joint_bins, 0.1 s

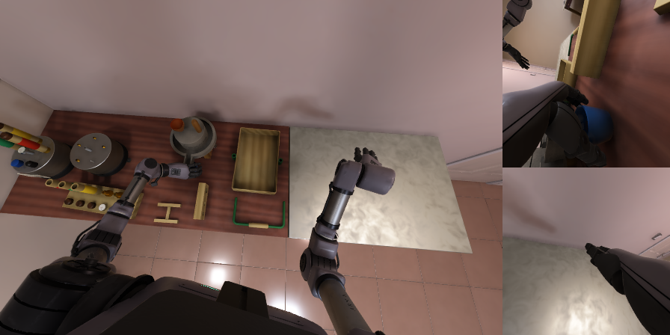R joints 11 0 111 -18 -89 25, 504 -319 1088, 0 0 -100, 87 -49 0, 29, tips 55 104 74, 30 143 97, 5 154 102, -20 143 101, -44 120 89. L joints -9 37 82 89 -59 -133, 389 398 861, 57 -4 -82, 8 100 1, 90, tips 15 5 124, 25 -99 126, 5 -100 125, -15 -98 122, -38 -94 107. Torso joints 718. Base. Camera 210 13 1722, 30 8 -95, 26 -97 0

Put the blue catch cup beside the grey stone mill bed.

128 128 128 128 128 128 78 128 128 128 128 128 128 128 128 128 128 128 128 128 128 128 128 128 128 128 128 128 250 128 128 128 128 128 128 128 128 128 128 128 128 128 126 127 128 128 128 128
